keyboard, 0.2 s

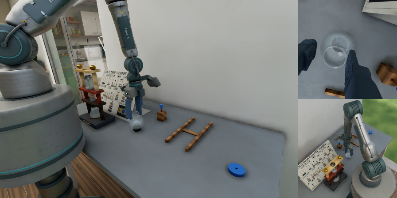R -79 332 717, 0 100 0, 65 0 76, 56. Base. Camera 423, -3 34 94, 100 7 0

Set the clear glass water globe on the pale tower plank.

> x20
